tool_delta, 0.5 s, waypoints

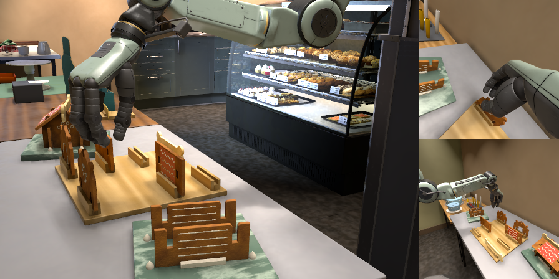R -172 206 718, 3 100 -2, -67 0 -74, 18, tips 19 38 148, 30 75 150, 8 74 150, -13 49 79. Camera 371, 0 29 96, 100 -1 0

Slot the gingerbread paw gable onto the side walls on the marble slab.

R436513510500496539499t500501500i500500500m500500500r500500500
